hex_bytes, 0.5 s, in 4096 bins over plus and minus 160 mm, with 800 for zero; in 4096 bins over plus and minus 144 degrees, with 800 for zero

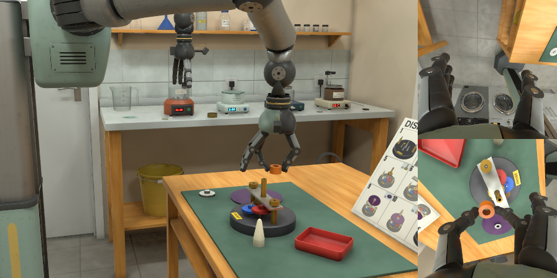R 170 308 1073, -1 100 -1, -100 -1 8, 25, tips 0 -23 145, 23 80 144, 0 19 146, -23 80 144. L -91 154 1670, 0 100 0, 28 0 -96, 126, tips 0 76 145, 23 -74 147, 0 -74 147, -23 -74 147. Base. Camera 1320, 0 22 98, 100 -1 0

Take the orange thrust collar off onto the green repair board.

701509AA7801801A70EB98008008008008008008008008008008008008047FC803800800800000800800800800800800800800800800800800800800800
